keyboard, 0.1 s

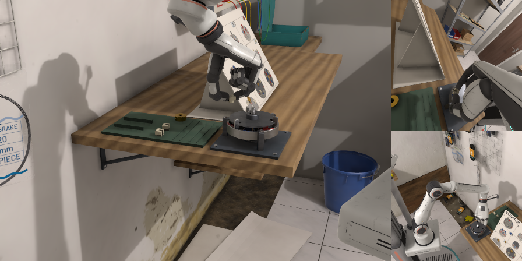R 88 378 1148, -3 100 3, 91 2 41, 5, tips 24 48 154, 25 84 157, 9 64 90, -15 60 80, -31 59 73. Base. Camera 473, 0 37 93, 100 1 0

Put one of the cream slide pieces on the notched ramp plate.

> d10 f4 e3 x5
